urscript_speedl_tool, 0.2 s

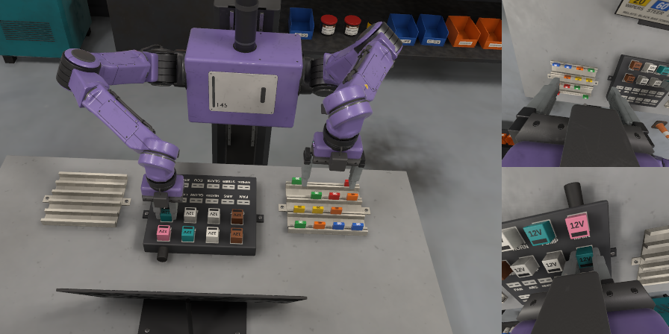R -167 968 720, 0 100 0, -100 0 1, 28. L 208 772 676, 0 100 0, -100 0 3, 94. Base. Camera 1030, 4 74 67, 100 -5 0

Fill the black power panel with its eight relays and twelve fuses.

speedl(in_tool([0.000, 0.000, 0.000, 0.00, 0.00, 0.00]), a=5) # right
rq_move(131) # right
speedl(in_tool([0.000, 0.000, 0.000, 0.00, 0.00, 0.00]), a=5) # left
rq_move(109) # left
set_base([0.000, 0.000, 0.00])
